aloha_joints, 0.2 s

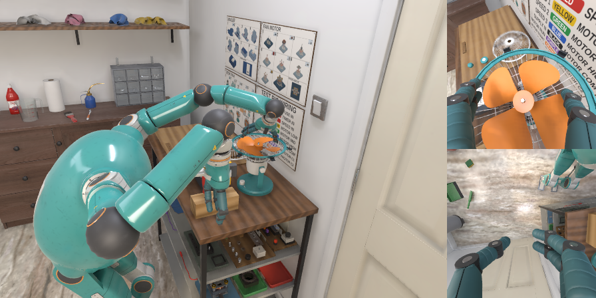R joints 141 103 -80 110 122 -115 -56, 361 -362 331, 1 0 -100, -17 99 -1, 36, tips 0 -27 145, 12 26 147, -12 26 146. L joints 138 39 -115 54 -80 108 18, 614 255 257, -5 63 -78, 97 -14 -18, 126, tips 0 75 145, 12 -74 147, -12 -74 146. Torso joints 413. Base. Camera 287 -989 821, 12 89 -44, 99 -12 3
[2.416, 0.675, -2.016, 0.936, -1.388, 1.891, 0.319, 1.00, 0.000, 0.075, 0.145, 0.012, -0.074, 0.147, -0.012, -0.074, 0.146, 2.461, 1.803, -1.392, 1.924, 2.121, -2.010, -0.980, 0.28, 0.000, -0.027, 0.145, 0.012, 0.026, 0.147, -0.012, 0.026, 0.146, 0.413, 0.000, 0.000, 0.000]

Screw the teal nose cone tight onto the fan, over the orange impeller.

[2.451, 0.711, -2.013, 0.978, -1.386, 1.911, 0.318, 0.86, 0.000, 0.062, 0.145, 0.012, -0.062, 0.147, -0.012, -0.062, 0.146, 2.462, 1.803, -1.391, 1.925, 2.122, -2.010, -0.979, 0.28, 0.000, -0.027, 0.145, 0.012, 0.025, 0.146, -0.012, 0.026, 0.146, 0.413, 0.000, 0.000, 0.000]
